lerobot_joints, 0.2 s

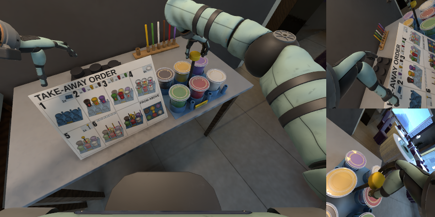R joints 95 23 -74 49 111 -138 168, 621 -138 233, 0 0 -100, 24 -97 0, 55, tips 12 5 104, 20 73 105, 5 74 106. L joints 63 102 -41 129 110 -74 59, 417 295 325, 0 -1 -100, -97 24 0, 81, tips 13 24 95, 18 -102 96, 3 -103 97. Torso joints 287. Base. Head 0 52. Camera 110 2 583, 55 0 -83, 0 -100 0
{"right_j1.pos": 94.5, "right_j2.pos": 23.1, "right_j3.pos": -74.0, "right_j4.pos": 48.9, "right_j5.pos": 111.3, "right_j6.pos": -138.2, "right_j7.pos": 167.8, "right_grip.pos": 69, "right_thumb_x.pos": 12.2, "right_thumb_y.pos": 5.4, "right_thumb_z.pos": 104.4, "right_index_x.pos": 19.9, "right_index_y.pos": 73.1, "right_index_z.pos": 105.3, "right_middle_x.pos": 5.3, "right_middle_y.pos": 73.7, "right_middle_z.pos": 105.5, "left_j1.pos": 63.5, "left_j2.pos": 102.1, "left_j3.pos": -41.0, "left_j4.pos": 129.1, "left_j5.pos": 110.0, "left_j6.pos": -73.7, "left_j7.pos": 59.2, "left_grip.pos": 100, "left_thumb_x.pos": 12.6, "left_thumb_y.pos": 24.1, "left_thumb_z.pos": 95.3, "left_index_x.pos": 18.0, "left_index_y.pos": -102.4, "left_index_z.pos": 96.2, "left_middle_x.pos": 3.0, "left_middle_y.pos": -103.0, "left_middle_z.pos": 96.6, "t1.pos": 287.0, "forward.pos": 0.0, "left.pos": 0.0, "turn_left.pos": 0.0, "pan.pos": 0.0, "tilt.pos": 51.6}

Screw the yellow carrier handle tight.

{"right_j1.pos": 91.1, "right_j2.pos": 29.6, "right_j3.pos": -70.6, "right_j4.pos": 62.4, "right_j5.pos": 101.5, "right_j6.pos": -130.7, "right_j7.pos": 153.7, "right_grip.pos": 66, "right_thumb_x.pos": 13.2, "right_thumb_y.pos": 8.9, "right_thumb_z.pos": 104.5, "right_index_x.pos": 19.9, "right_index_y.pos": 71.8, "right_index_z.pos": 105.3, "right_middle_x.pos": 5.3, "right_middle_y.pos": 71.7, "right_middle_z.pos": 105.0, "left_j1.pos": 63.6, "left_j2.pos": 101.9, "left_j3.pos": -40.9, "left_j4.pos": 129.2, "left_j5.pos": 110.0, "left_j6.pos": -74.0, "left_j7.pos": 59.5, "left_grip.pos": 100, "left_thumb_x.pos": 12.6, "left_thumb_y.pos": 24.3, "left_thumb_z.pos": 95.2, "left_index_x.pos": 17.7, "left_index_y.pos": -102.3, "left_index_z.pos": 96.4, "left_middle_x.pos": 3.4, "left_middle_y.pos": -103.0, "left_middle_z.pos": 97.0, "t1.pos": 287.0, "forward.pos": 0.0, "left.pos": 0.0, "turn_left.pos": 0.0, "pan.pos": -0.1, "tilt.pos": 51.6}
